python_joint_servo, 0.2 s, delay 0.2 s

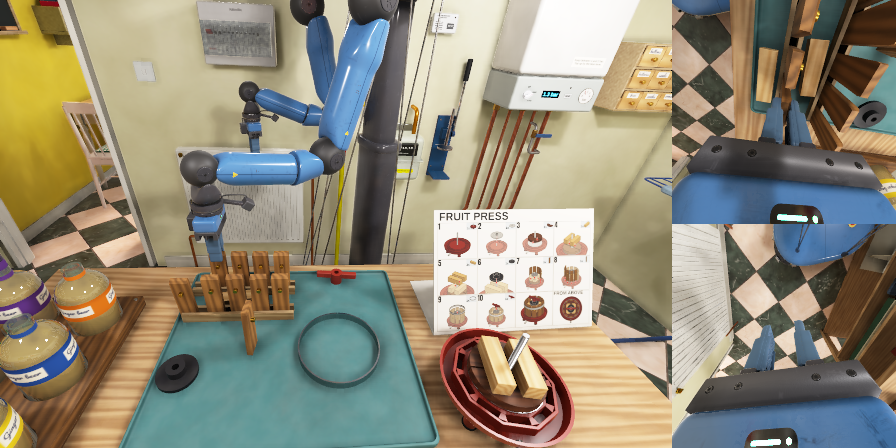R joints 14 -22 133 0 -111 -14, 284 -267 184, 0 0 -100, 0 100 0, 30. L joints 11 12 90 0 -102 -30, 501 297 133, 0 0 -100, 33 94 0, 11. Torso joints 813. Base. Camera 507 968 617, -37 -76 -53, -91 41 5
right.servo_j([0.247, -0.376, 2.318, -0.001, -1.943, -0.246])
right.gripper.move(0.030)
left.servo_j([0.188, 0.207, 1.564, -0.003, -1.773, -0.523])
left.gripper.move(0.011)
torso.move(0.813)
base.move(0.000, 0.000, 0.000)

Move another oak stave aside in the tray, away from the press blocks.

left.servo_j([0.184, 0.227, 1.661, -0.004, -1.888, -0.510])
left.gripper.move(0.000)
